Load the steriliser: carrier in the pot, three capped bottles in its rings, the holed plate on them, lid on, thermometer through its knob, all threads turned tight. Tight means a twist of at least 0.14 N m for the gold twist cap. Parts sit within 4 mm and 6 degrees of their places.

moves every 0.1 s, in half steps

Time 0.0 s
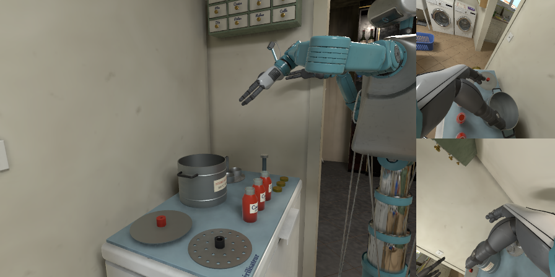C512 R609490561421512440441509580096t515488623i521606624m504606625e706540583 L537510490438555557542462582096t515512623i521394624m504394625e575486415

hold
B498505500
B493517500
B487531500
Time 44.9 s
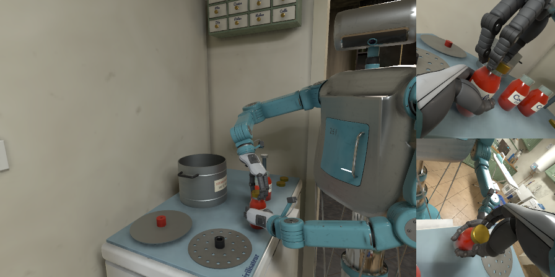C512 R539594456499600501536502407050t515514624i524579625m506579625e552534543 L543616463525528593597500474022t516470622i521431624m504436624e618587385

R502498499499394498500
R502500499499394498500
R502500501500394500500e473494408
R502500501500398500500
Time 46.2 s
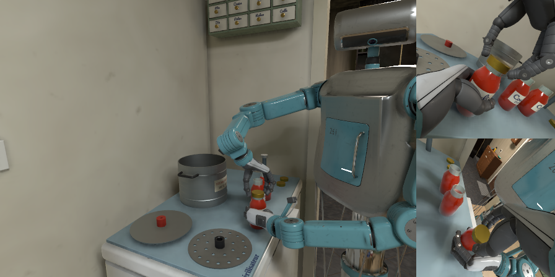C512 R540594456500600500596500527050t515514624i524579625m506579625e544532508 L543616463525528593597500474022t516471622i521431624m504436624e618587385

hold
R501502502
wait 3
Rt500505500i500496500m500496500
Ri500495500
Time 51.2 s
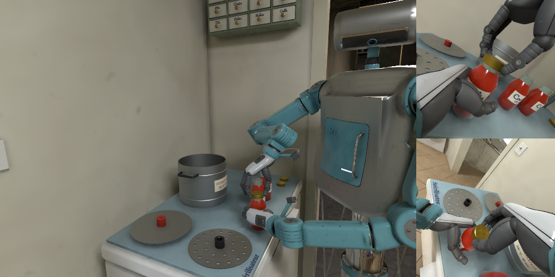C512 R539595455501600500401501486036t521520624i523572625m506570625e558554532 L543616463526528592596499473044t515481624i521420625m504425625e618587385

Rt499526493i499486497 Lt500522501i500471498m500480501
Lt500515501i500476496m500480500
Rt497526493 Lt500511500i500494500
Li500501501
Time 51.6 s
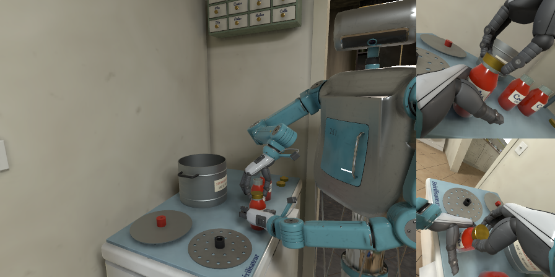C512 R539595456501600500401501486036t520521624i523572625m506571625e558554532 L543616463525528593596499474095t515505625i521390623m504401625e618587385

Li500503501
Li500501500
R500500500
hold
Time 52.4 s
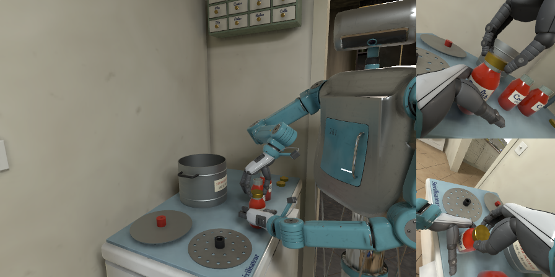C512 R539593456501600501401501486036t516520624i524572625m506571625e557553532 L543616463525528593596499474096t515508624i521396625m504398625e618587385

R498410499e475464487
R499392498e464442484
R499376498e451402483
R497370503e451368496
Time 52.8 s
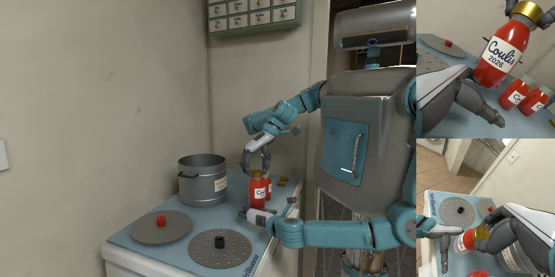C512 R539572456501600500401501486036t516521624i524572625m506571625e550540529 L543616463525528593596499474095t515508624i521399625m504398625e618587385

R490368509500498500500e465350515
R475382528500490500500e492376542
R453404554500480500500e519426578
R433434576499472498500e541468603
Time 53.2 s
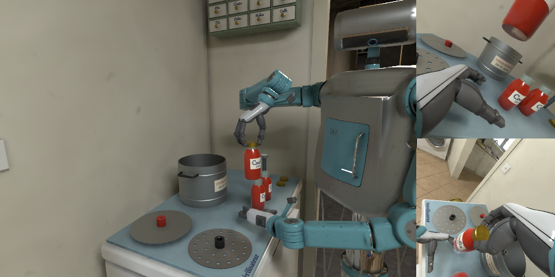C512 R534548461501600501402501479036t516521624i524572625m506571625e547516537 L543616463525528593596500474095t515508624i521399625m504398625e618587385

R419466591499468498500e556494611
R414488597500464500500t500526493e562508604
R415498599501462502500e561512586
R413498599501462502500e553508566
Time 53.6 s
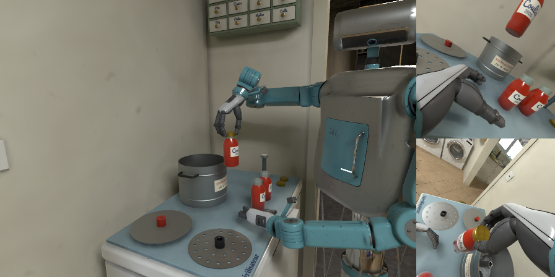C512 R516544481502600501411502455036t515521624i524572625m506572625e559517558 L543616463525528593596499474095t515508624i521399625m504398625e618587385

R413498599501464502500
R414500597501464502500
R414500597500462500500
R414498597500462500500
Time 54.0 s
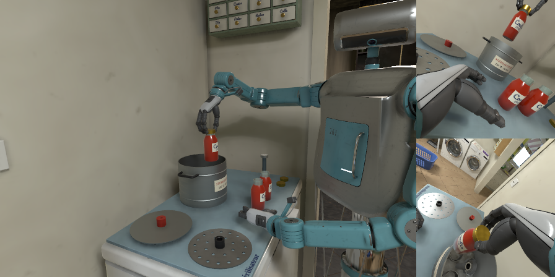C512 R498544501502600500426501433036t514521624i524572625m506572625e565518564 L543616463525528593597500474095t515508624i521399625m504398625e618587385

R414498597501462502500
R421498590501466502500
R430498579501470502500
R445500560501476502500
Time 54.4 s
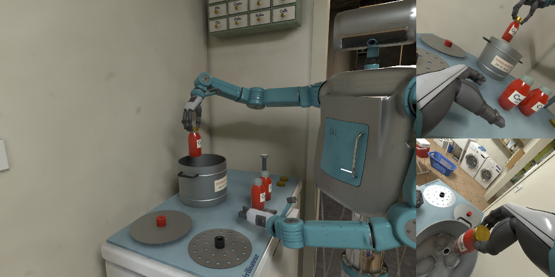C512 R481544520501600499444500417036t514521624i524572625m506572625e558517556 L543616463525528593597499474095t515508624i521399625m504398625e618587385

R465504542502484501500
R480508525502490501500
R491510513
R497508503
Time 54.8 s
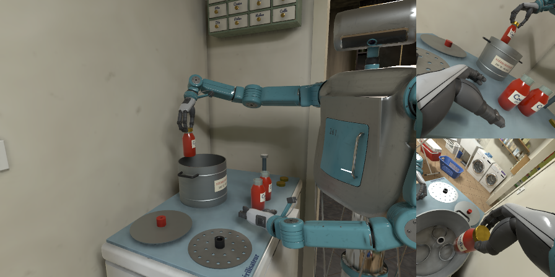C512 R476546527501600499452500412036t514521624i524572625m506572625e553515549 L543616463525528593597499474095t515508624i521399625m504398625e618587385

R498504501t503526493m501487495
hold
R502500499
R502498499
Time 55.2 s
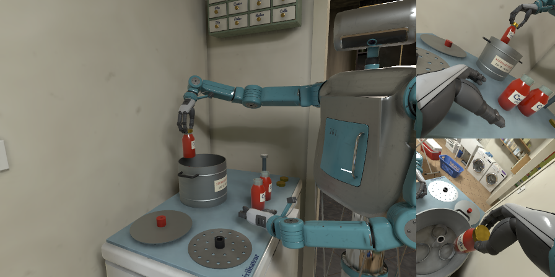C512 R476547527501600500452500413036t514520624i524572625m507572625e553515549 L543616463525528593596499474095t515508624i521399625m504398625e618587385

hold
hold
hold
hold
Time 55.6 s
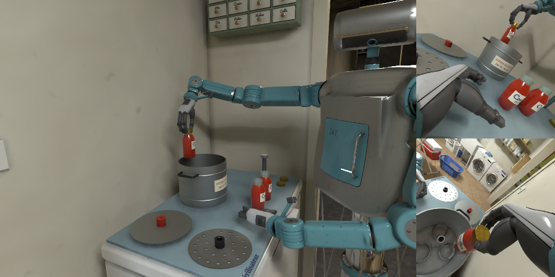C512 R476547527501600500451500413036t514520624i524572625m507572625e553515549 L543616463525528593596499474095t515508624i521399625m504398625e618587385

Rt504526493
R501496498
hold
hold
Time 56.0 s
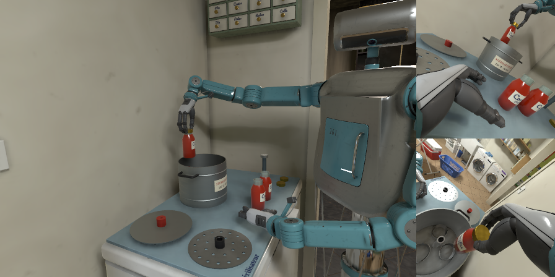C512 R476547526501600500451500413036t516520624i524572625m507572625e553515549 L543616463525528593596499474095t515508624i521399625m504398625e618587385

hold
R502516501 L503494476500488500500
R505540503 L505488448500474500500e546502453
R507562504 L507484427500464500500e565500439
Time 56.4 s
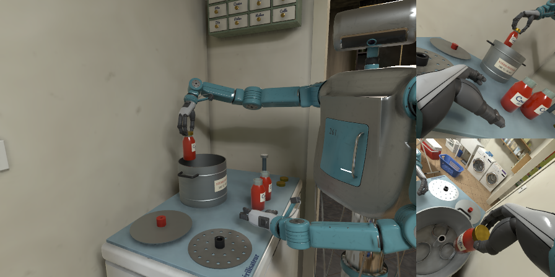C512 R476552527501600500451500413036t516520624i524572625m507572625e554518551 L543615458517529594598499482095t515508624i521399625m504398625e623588381

R507576502 L509482420501458502500e577498450
R504588501 L508482416501456502500
R502592501 L508480421502458499500
R502588499 L508482435502466499500
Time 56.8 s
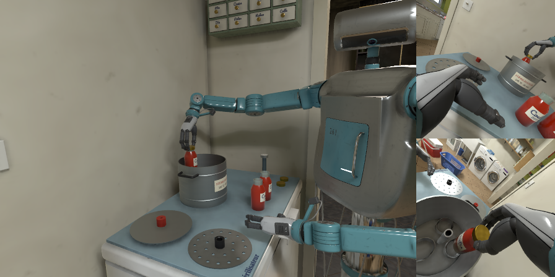C512 R477570527501600500451500413036t516520624i524572625m507572625e556526552 L543611441488529595599500513095t515508624i521399625m504398625e639587372

R500580500e502528493 L505488453501474502500
R500562500 L502494472501484502500
R501548502 L502496485500492500500
R500536500 L502498491500496500500
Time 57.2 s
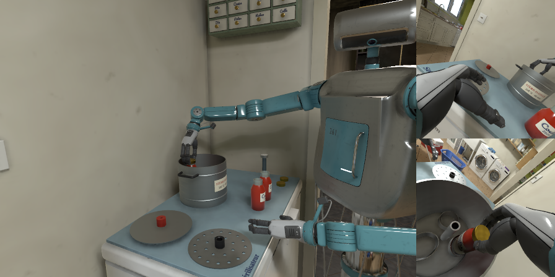C512 R477584527501600500451500413036t516520624i524572625m507571625e556532550 L544609434475528593597500526095t515508624i521399625m504398625e646586372

R500532500
R499528498 L501500498500498500500
R502528499
R500518500
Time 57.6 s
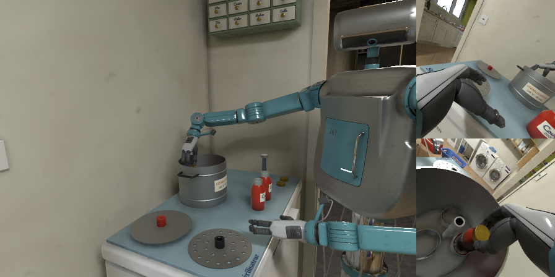C512 R477591527501600500451500413036t516520624i524572625m507571625e556535548 L544609433474528592596500528095t515508624i521399625m504398625e647586372

R501510502
R500504500
R502502499
hold
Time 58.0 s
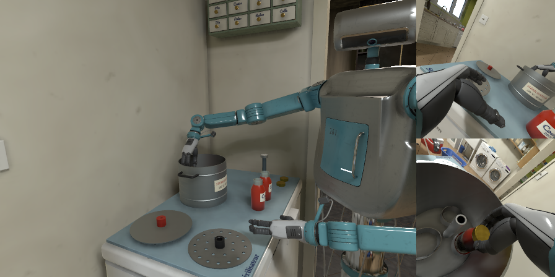C512 R477593527500600500451500413036t516520624i524572625m507571625e555535547 L544609433474528592596500527095t515508624i521399625m504398625e647586372

R500500500
R500500500
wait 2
R500502500t501514497i499493498m500494498
Rt500501500i500499500m500499500
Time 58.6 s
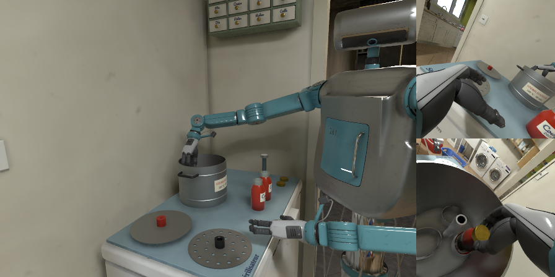C512 R477593527500600500451500413036t516520624i524572625m507571625e555535547 L544609433474528592596500527095t515508624i521399625m504398625e647586372

Rt500499500i500501500m500501500
Rt500499500i500502500m500502500
Rt500499500i500502500m500502500
Rt500498500i500503500m500503500
Rt500493500i500508500m500508500
Rt499494500
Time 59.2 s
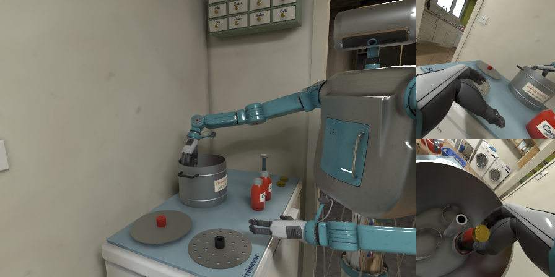C512 R477593527501600500451500413046t516516624i524577625m507576625e555535547 L544609433474528592596500527095t515508624i521399625m504398625e647586372

Rt499496500i499505500
Rt499499500m499501500
R500488500m499500500
R500466500
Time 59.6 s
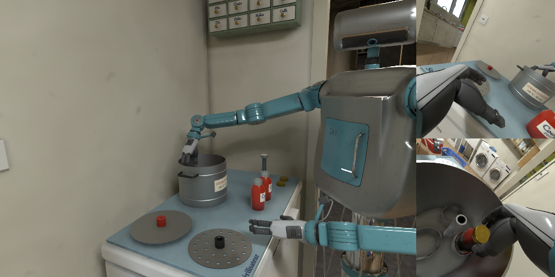C512 R477593527501600500451500413055t515512624i524581625m506581625e555535548 L544609433474528592596500527095t515508624i521399625m504398625e647586372

R500436500
R500410500t500501500
R514400498500492500500
R540406494500482500500e521462544
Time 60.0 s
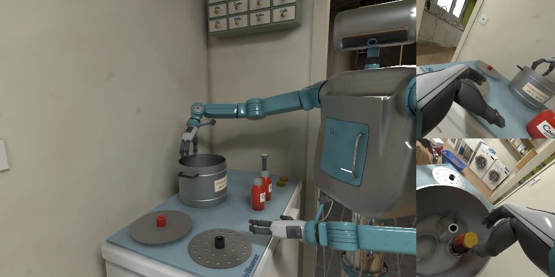C512 R478576527500600500453500412054t515512624i524581625m506581625e557529552 L544609433474528592596500527095t515508624i521399625m504398625e647586372

R571434491500472500500
R598476487499462498500
R614506485499454498500
R620516483499450498500
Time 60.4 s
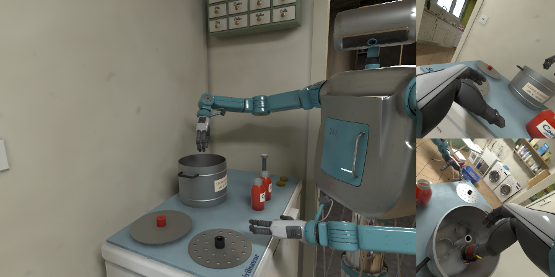C512 R496568525500600501477501403054t515512624i524581625m506581625e567527565 L544609433474528592596500527095t515508624i521399625m504398625e647586372

R618516483499452498500
R612516485498454499500
R595516488498460499500
R570512490499470498500
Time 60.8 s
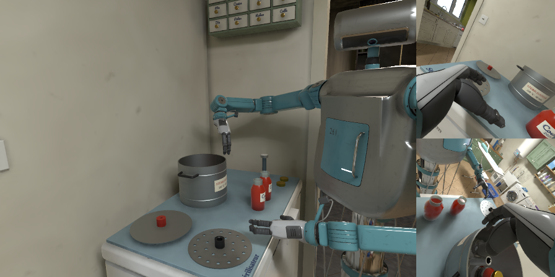C512 R519571522499600501509501400054t515512624i524581625m506581625e578527573 L544609433474528592596500527095t515508624i521399625m504398625e647586372

R542506494499482498500
R518502497
R504502499
hold
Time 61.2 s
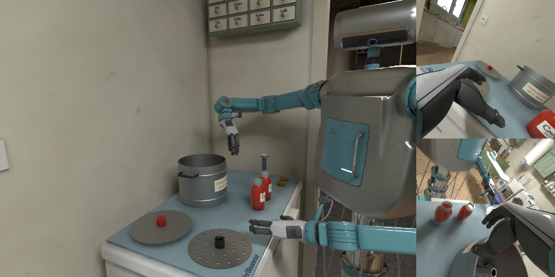C512 R525572521500600501517501401054t515512624i524581625m506581625e580527575 L544609433474528592596500527095t515508624i521399625m504398625e647586372

hold
hold
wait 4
B500501498
B501504490
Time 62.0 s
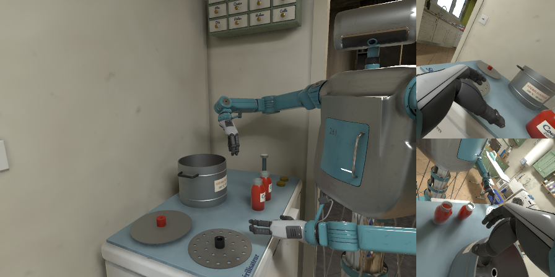C512 R525572521500600500516500401054t515512624i524581625m506581625e580527575 L544609433474528592596500527095t515508624i521399625m504398625e647586372

R500500500 L500500500 B503507478
B504510467
B505514456
B506517447
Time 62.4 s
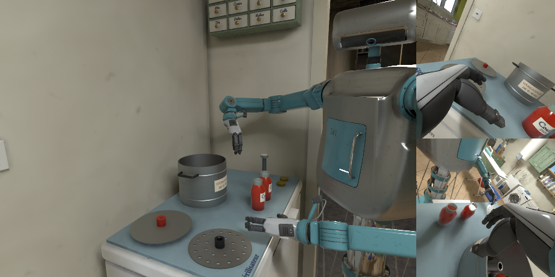C512 R531572527500600500507500400054t515512624i524581625m506581625e591527575 L541609438483528594598500518095t515508624i521399625m504398625e638586367

B507519439
B507521432
B508522427
B509523425
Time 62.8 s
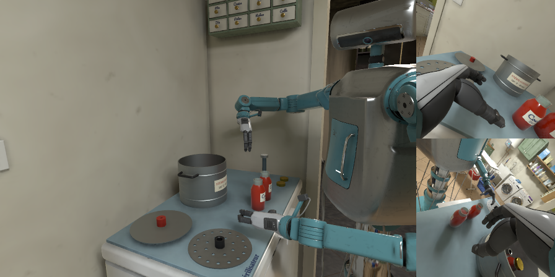C512 R546572537500600500487500401054t515512624i524581625m506581625e615527572 L538609448502528596600500498095t515508624i521399625m504398625e619586359

B510523423
B509523424
B509523426
B508522430
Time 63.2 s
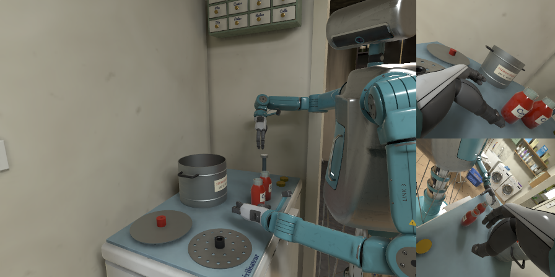C512 R565572546500600500464500407054t515512624i524581625m506581625e640527564 L537609460524528593597500474095t515508624i521399625m504398625e594586355

B507520436
B506517443
B506515452
B504512462
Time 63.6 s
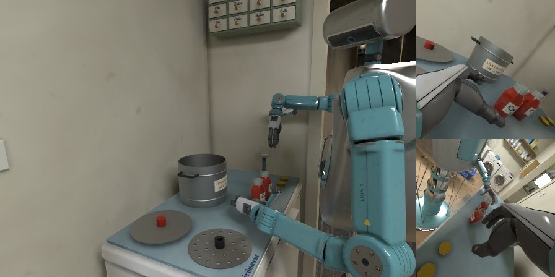C512 R581572549500600500448500415054t515512624i524581625m506581625e658527553 L538609470541528587591500458095t515508624i521399625m504398625e576586356

B503508473
B502505484
hold
hold
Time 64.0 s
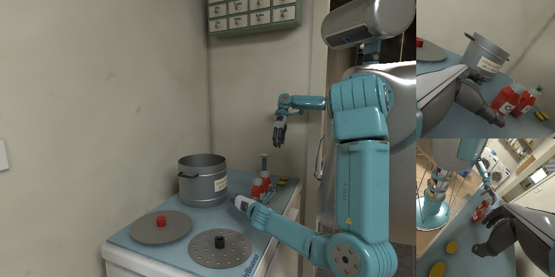C512 R586572549500600500443500418054t515512624i524581625m506581625e663527549 L538609473545528584588500453095t515508624i521399625m504398625e570586357

R500500500
hold
hold
R502528499 L510506520500502500500
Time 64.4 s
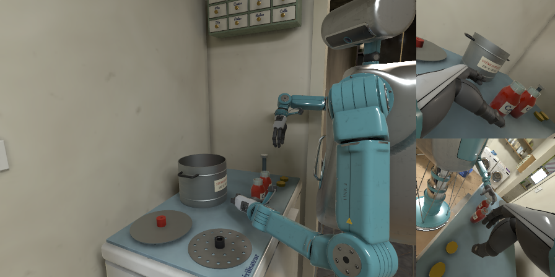C512 R586572549500600500443500418054t515512624i524581625m506581625e663527549 L538609473545528585588500453095t515508624i521399625m504398625e570586357

R504560499500502500500 L520510540500504500500
R508594500 L525512549500504500500
R508616500501504502500 L524512545500504500500
R508626500 L523512541e499506532
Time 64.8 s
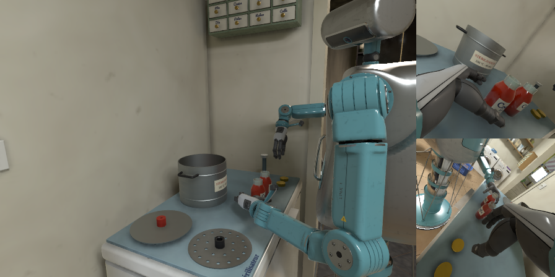C512 R587590549500600500442500419054t515512624i524581625m506581625e664532548 L543611481548528583587500450095t515508624i521399625m504398625e571588365

R508620500 L522512537e494504529
R504596499 L522512537e498504530
R502568499 L522512537
R500542500 L521512535
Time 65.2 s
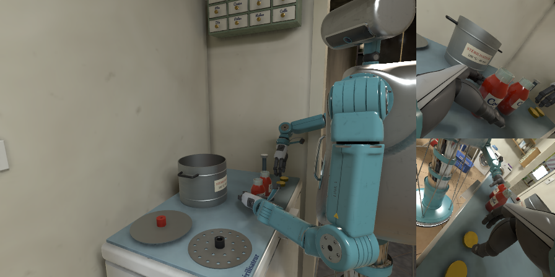C512 R588611549500600500441500419054t515512624i524581625m506581625e661540546 L548614489548528583587500450095t515508624i521399625m504398625e570589371

R500524500500502500500 L518512532
R500512500 L513508523
L508506514
L504504507
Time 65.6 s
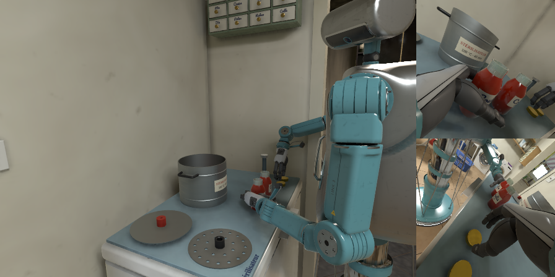C512 R588614549500600500441500419054t515512624i524581625m506581625e660542545 L551616495548528583587500450095t515508624i521399625m504398625e571589376

R500500500 L501502504
L501500502
hold
hold
